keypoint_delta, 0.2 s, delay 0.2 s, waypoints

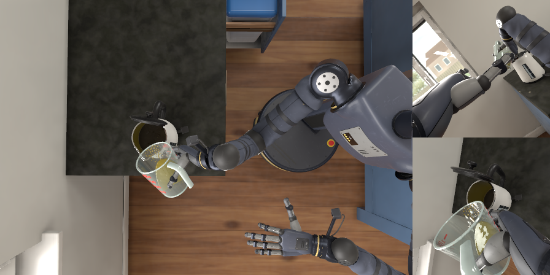R -123 912 -78, -73 31 -62, -23 74 64, 96, tips 12 -13 122, 22 109 120, 3 107 122, -15 103 120, -32 92 107. L 188 926 -257, -61 79 9, 78 62 -11, 43, tips 113 -55 57, 21 -74 125, 5 -153 102, -18 -145 97, -39 -126 81. Camera 1181, 0 100 2, 100 0 0

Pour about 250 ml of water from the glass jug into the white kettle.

R501498501500503503502496497t499528506i501487503m500490501r501489502l502494501 L501499500504503500497497503t500500500i500500500m500500500r500500500l500500500
